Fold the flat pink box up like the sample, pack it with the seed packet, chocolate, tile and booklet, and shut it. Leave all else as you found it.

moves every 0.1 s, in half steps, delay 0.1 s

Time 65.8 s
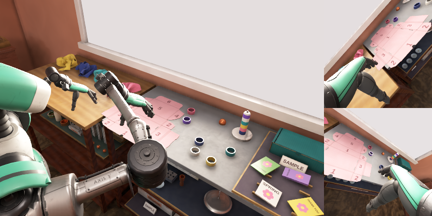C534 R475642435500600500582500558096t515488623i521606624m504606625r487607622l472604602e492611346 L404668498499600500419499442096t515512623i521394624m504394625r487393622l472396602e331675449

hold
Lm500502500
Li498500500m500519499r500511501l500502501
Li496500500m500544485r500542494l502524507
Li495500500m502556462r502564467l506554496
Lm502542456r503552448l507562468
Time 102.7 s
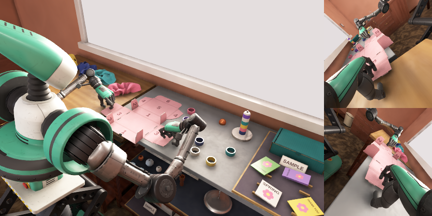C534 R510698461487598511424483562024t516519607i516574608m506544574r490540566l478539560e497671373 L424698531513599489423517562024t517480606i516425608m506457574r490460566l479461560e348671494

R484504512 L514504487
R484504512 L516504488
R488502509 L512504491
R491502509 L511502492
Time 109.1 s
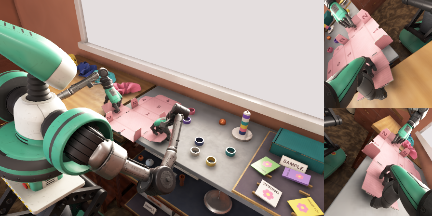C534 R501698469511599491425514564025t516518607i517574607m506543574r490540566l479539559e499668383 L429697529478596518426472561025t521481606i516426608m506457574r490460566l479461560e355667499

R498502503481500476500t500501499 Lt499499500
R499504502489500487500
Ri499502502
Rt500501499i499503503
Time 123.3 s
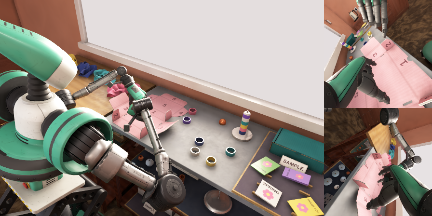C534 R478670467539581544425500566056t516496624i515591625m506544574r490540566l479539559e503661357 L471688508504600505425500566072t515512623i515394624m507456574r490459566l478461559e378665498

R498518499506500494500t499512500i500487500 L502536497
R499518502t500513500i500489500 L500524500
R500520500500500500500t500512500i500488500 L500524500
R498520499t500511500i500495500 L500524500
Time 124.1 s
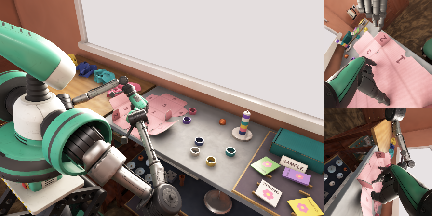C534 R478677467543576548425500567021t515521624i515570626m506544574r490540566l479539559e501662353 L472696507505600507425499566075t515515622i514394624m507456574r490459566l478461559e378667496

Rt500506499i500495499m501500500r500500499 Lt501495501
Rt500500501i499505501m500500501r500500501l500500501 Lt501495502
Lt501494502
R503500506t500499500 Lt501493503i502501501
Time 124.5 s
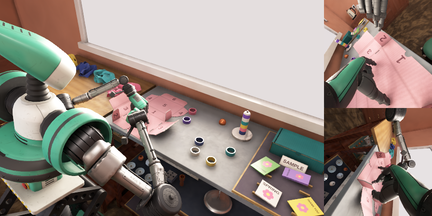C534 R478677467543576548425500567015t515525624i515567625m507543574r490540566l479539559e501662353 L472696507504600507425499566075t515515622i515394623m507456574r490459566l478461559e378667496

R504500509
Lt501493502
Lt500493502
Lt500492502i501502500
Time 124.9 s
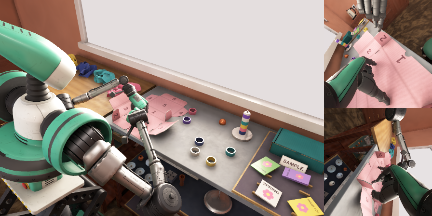C534 R478677468543576548425500567017t515524624i515569626m506544574r490540566l478539559e501663354 L472696507504600507425499566074t515514622i515393623m507456574r490459566l478461559e378667496

Lt502492503i501502501
R503504504t500502501i500496500 Lt501491503
R503518504t500505501 Li501503501
R503534504t500502500i500498500 Lt501490503
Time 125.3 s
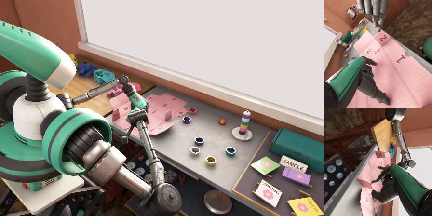C534 R478677468543576548425500567015t515525625i515567626m506544574r490540566l478539559e500663354 L472696507504600507425499566074t515514622i515393623m507456574r490459566l478461559e378667496

R502542505t500506499i501494499 L497528501i501503501
R502542505t500502500i500499500 Li501504501
R501528503t500501500 Lt501490503i501505502
Lt501489503i501506502
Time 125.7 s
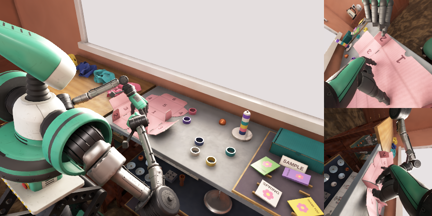C534 R478685468543576548425500567008t515530624i516563625m506543574r490540566l478539559e499664352 L472696507504600507425499566074t515514622i515393623m507456574r490459566l478461559e377667496

Li501508502
R503500504t500503500i500496500 Li501509502
Rt500505500i501494500 Lt501488503i501510503
Li502512504
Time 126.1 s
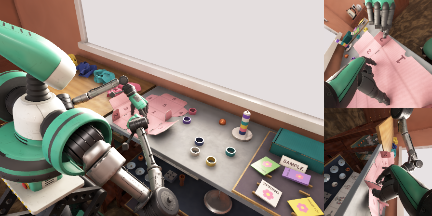C534 R478686468543576548425500567007t515531624i515563626m506543574r490540566l478539559e499664352 L472696507505600507425499566075t515515622i515394623m507456574r490459566l478461559e377667496

Rt500505500i501494500 L498528503497502501500t502486504i502514504
Rt500505500i500494500 Li502515504
Rt500505500i500494500 L496528503
Rt499505500i500494499 Lt501487504
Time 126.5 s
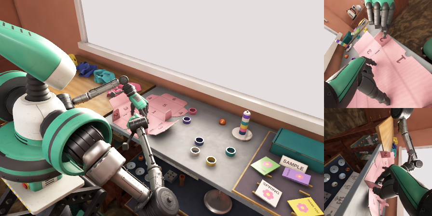C534 R478686468543576548425500567000t515537625i516555626m506543574r490540566l478539559e499664352 L472696507505600507425499566074t515515622i515395623m507456574r490459566l478461559e378667496

Rt500505500
Rt500504498i501494498 Lt501487503
Rt501509496i502489496m500500498r500500498l501501498
Rt501514494i503484494m500500497r500500497
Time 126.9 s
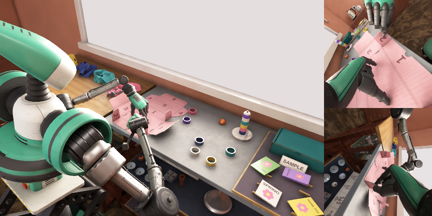C534 R478686468543576548425500567000t515538625i516553626m506543574r490540566l478539559e499664352 L472696507505600506425500566074t515515622i515395624m507456574r490459566l478461559e377667496

Rm500500497l501501497 Lt501486504
R503500504499500502500m500500497r500500497 Lt500487504
R509492512490500510500t501514495m500500497r500500497l500500498 Lt500489503
R517484519479500518500m500500497l500500498
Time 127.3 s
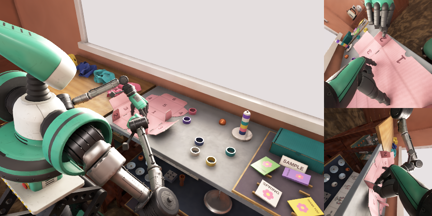C534 R478686468542577548425500567000t516539624i518552626m506544570r490540562l479540556e499664353 L472696507505600506425500566074t515515622i515395624m507456574r490459566l478461559e377667496

R520484522478500520500m500500497r500500497l500500498
R518488521482500515500 Lt501490503
R517490519483500514500m500500497r500501497l500501498 Lt501490502
R517492519483500514500 Lt501491502i503513503
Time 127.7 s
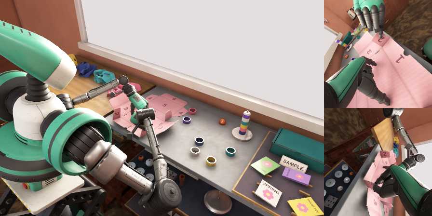C534 R480683471532588536425500567000t517539624i518552626m506544567r490540559l479540554e502664363 L472696507505600507425500566074t515515622i515395624m507456574r490459566l478461559e377667496

R519494520484500512500m500500497r500501498l500501498
R519496520486500513500
R519496520486500513500 Lt500492502
R521498521483502514500m500501499r500501499l500501499
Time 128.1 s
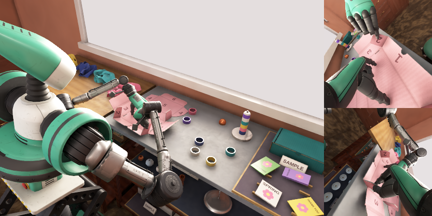C534 R482682473522594526425499566000t517539624i518552626m506544564r490541557l478541552e503664371 L472696507505600507425499566073t515514622i515395624m507456574r490459566l478461559e377667496

R520500522483502514500 Li503513504
R521502521484500512500 Lt500493501
R521504521486500513500r499501499
R521506521486500513500
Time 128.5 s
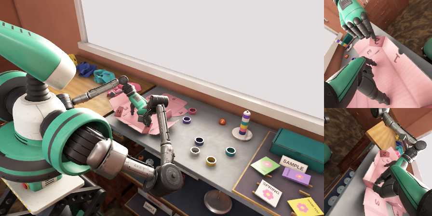C534 R485682476513598515425500566000t517539624i518552626m506545563r490542556l478542551e504663379 L472696507505600507425499566073t515514622i515396624m507456574r490459566l478461559e377667496

R521510521483500514500 Lt501494501
R521512521483500514500
R521514521483502514500 Lt501493502
R519516520484502512500
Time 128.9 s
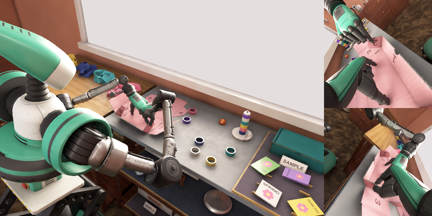C534 R487682479503600505425499566000t517539624i518552626m506545563r490542556l478542551e503661386 L472696507505600507425499566073t515514622i515396624m507456574r490459566l478461559e377667496

R518518517484500512500
R518520517484500512500
R516522516483500514500 Li504512503
R518524517483500514500 Lt501493502
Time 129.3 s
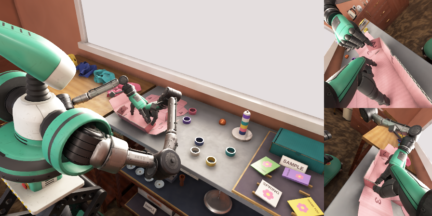C534 R490684482492599493425499566000t517539624i518552626m506545563r490542556l478542551e502659394 L472696507505600507425500566073t515515622i515397625m507456574r490459566l478461559e377667496

R520528518479500518500
R519534520476500519500
R515534515477500517500
R510532510483500511500
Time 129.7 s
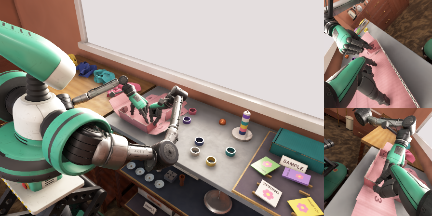C534 R492686484481596480425499567000t516539624i518552626m506545563r490542556l478542551e500656404 L472696507506600506425500566073t515515622i516397625m507456574r490459566l478461559e377667496

R508528507486500508500
R506528506489500508500
R505526503493500505500 Li503512503
hold
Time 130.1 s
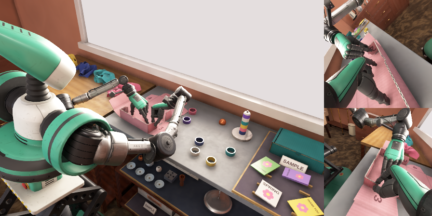C534 R493689485474593472425499566000t517539624i518552626m506545563r490542556l478542551e499654408 L472696507506600507425500566073t515515622i516397624m507456574r490459566l478461559e377667496

hold
Rt500510496i501490496
R501512498503502495500t500504499i500496499
R498504495508502490500t500499500i500501500
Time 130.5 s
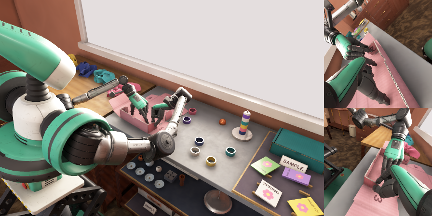C534 R493689485475593473425499567000t518539624i518552626m506545563r490542556l478542551e499655408 L472696507505600506425500566073t515514622i516397624m507456574r490459566l478461559e377667496

R496496491511500488500t500499500i500501500 Li502512503
R495488493511500488500t500501500i500499500
R495482493513500489500t500501500i500501500
R497476494514500487500t499498499i499508501
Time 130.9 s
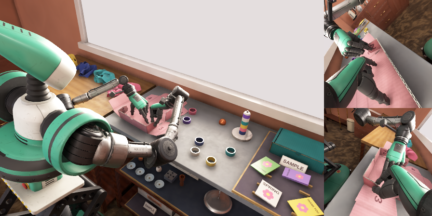C534 R492686484483597481425500566000t518537625i518553626m506545563r490542556l478542551e501657401 L472696507505600506425500566073t515515622i515397624m507456574r490459566l478461559e377667496

R497472494514500487500t498490499i499514498m500499505r500498503l500500502
R496468495514500487500t497484499i498520498m500500506r500498506l501498505
R501460503518500485500t498489500i498512499m500499508r500499505l501496505
R512452516522500480500t498496501r500500503l501498505
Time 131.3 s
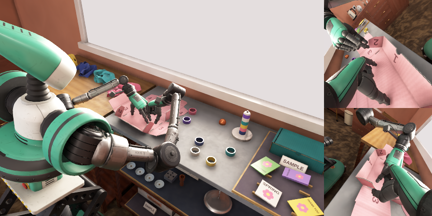C534 R491678483493600493425500566018t516524624i516570624m506544569r490540561l478540555e503657396 L472696507505600506425500566073t515515622i515397624m507456574r490459566l478461559e377667496

R531466538523500479500i499499501m500500505r500500502l500500503
R549488557522500480500m500500502r500500502l500500503
R560508570520500484500m500500502r500500502
R563514572518500485500r500500502
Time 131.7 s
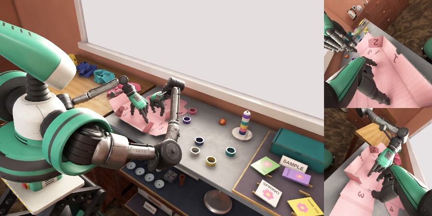C534 R500674493507599509425500566017t515524625i515570626m506543573r490541563l478539559e504654399 L472696507505600506425500566073t515515622i515397624m507456574r490459566l478461559e377667496

R563518572518500485500m500500501r500500502
R559518567518500485500r500500502 Lt500493501
R539512545513500489500
hold
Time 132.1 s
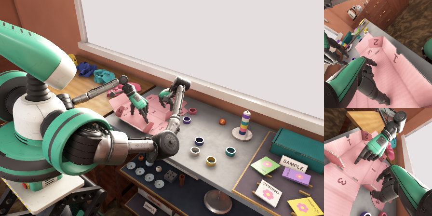C534 R512676506517597520425500566017t515524625i515570626m506543574r490540566l478539559e502651407 L472696507505600507425499566073t515515622i515396624m507456574r490459566l478461559e377667496

R504504505501502498500
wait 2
Lt500492502
R503504504
hold
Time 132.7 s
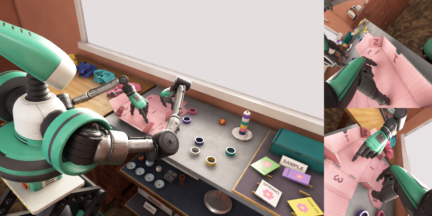C534 R512676506518596520426500567017t515524625i515570626m506543574r490541566l478539559e502651406 L472696507505600506425500566073t515515621i515397624m507456574r490459566l478461559e377667496

hold
hold
Lt500492502
hold
Lt500493502
Li502512503
hold
hold
Lt500493501
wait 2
Lt500492502
